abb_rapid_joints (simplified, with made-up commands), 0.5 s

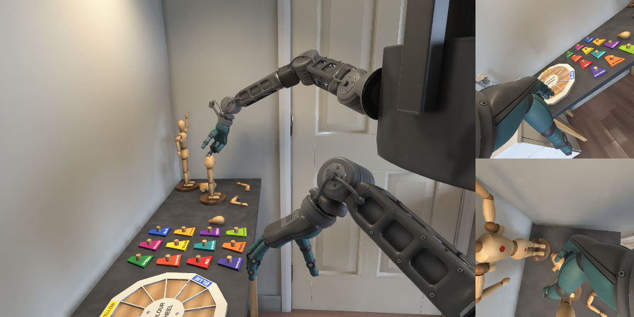R joints 27 107 -61 73 -52 42 -85, 389 -791 185, 74 32 -59, -32 -62 -72, 39, tips 15 10 124, 15 84 125, 6 43 74, -10 40 66. L joints 40 32 -66 130 23 -87 53, 389 0 136, 0 -2 -100, -90 43 -1, 96, tips 15 12 123, 21 -106 124, 4 -106 125, -13 -107 122. Torso joints 448. Camera 607 481 524, -26 -92 -28, -96 28 -5
T_ROB_R: MoveAbsJ [27.2,106.8,-61.1,72.7,-51.8,42.2,-84.9], v10, fine, tool0;
T_ROB_R: g_MoveTo 39.0;
T_ROB_R: Set_thumb [15.1,9.5,124.2];
T_ROB_R: Set_index [15.1,83.7,125.3];
T_ROB_R: Set_middle [6.5,43.4,74.0];
T_ROB_R: Set_ring [-10.1,40.1,65.7];
T_ROB_L: MoveAbsJ [40.1,31.7,-66.1,130.5,23.0,-87.1,53.2], v10, fine, tool0;
T_ROB_L: g_MoveTo 96.0;
T_ROB_L: Set_thumb [15.0,12.0,123.1];
T_ROB_L: Set_index [21.1,-105.7,124.2];
T_ROB_L: Set_middle [4.0,-106.2,125.3];
T_ROB_L: Set_ring [-12.6,-106.9,121.5];
Set_torso [447.9];

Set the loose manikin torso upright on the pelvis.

T_ROB_R: MoveAbsJ [26.0,106.3,-62.4,71.7,-44.6,42.8,-68.9], v30, fine, tool0;
T_ROB_R: g_MoveTo 38.6;
T_ROB_R: Set_thumb [15.6,10.3,124.5];
T_ROB_R: Set_index [15.6,83.2,125.2];
T_ROB_R: Set_middle [6.5,43.7,73.5];
T_ROB_R: Set_ring [-10.1,40.1,65.8];
